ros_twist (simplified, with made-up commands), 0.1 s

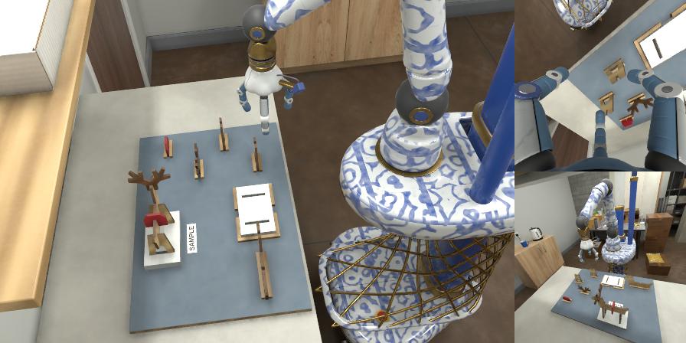R 395 -95 1011, -1 -1 -100, 92 38 -1, 94, tips 0 -59 147, 46 26 147, -46 26 147. Base. Camera 463 806 1858, -3 -65 -76, -99 10 -6

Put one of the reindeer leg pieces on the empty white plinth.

twist: {linear: {x: 0.108, y: 0.078, z: -0.100}, angular: {x: -0.01, y: -0.09, z: -1.02}}
gripper: {position: 0.075}
thumb: {thumb_x: 0.000, thumb_y: 0.023, thumb_z: 0.000}
index: {index_x: -0.027, index_y: -0.016, index_z: 0.000}
middle: {middle_x: 0.027, middle_y: -0.016, middle_z: 0.000}
cmd_vel: {linear: {x: 0.000, y: 0.000}, angular: {z: 0.00}}
